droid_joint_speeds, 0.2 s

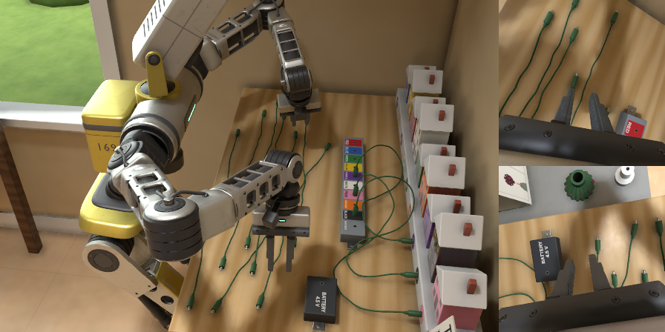R joints 123 58 -120 127 -87 97 -31, 351 -296 95, 2 -34 -94, -100 -7 0, 25. L joints 113 50 -115 127 -91 102 -5, 351 271 77, 3 46 -89, 98 17 12, 25. Torso joints 301. Base. Camera 417 -1077 951, -12 78 -61, 99 14 -2

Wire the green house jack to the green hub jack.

[-0.20, 0.39, -0.23, 0.30, -0.30, -0.05, 0.60, 0.77, -0.14, -0.03, -0.27, 0.07, -0.23, 0.17, -0.41, 0.77, 0.000, 0.000, 0.000, 0.00]
